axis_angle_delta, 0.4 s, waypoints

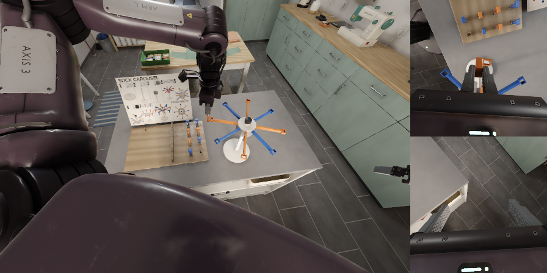R 430 -467 1224, 51 -23 -83, -12 -97 20, 110. L 490 158 1198, 0 0 -100, 98 18 0, 13. Base. Head 22 57. Camera 118 24 1610, 50 20 -84, 37 -93 0

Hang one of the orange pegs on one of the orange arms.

right position: 0.2 0.0 -0.1; rotation: -0.77 0.60 0.21 0.1
left position: 2.5 -0.8 0.3; rotation: 0.17 -0.22 -0.96 1.6; gripper: 0.0
base: 0.0 0.0 0.0
head: 0.2 0.0
